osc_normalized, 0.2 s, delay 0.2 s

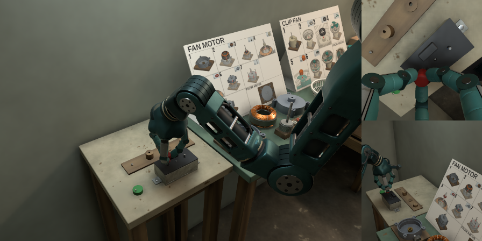R 434 153 84, 11 -2 -99, -99 -13 -11, 14, tips 0 -15 151, 13 8 152, -13 8 152. Base. Camera -24 519 606, 61 -55 -57, -68 -74 -1

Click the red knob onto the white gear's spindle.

[0.000, 0.000, -0.021, 0.000, 0.000, 0.000, 1.00, 0.000, 0.000, 0.000, 0.000, 0.000, 0.000, 0.000, 0.000, 0.000, 0.000, 0.000, 0.000]
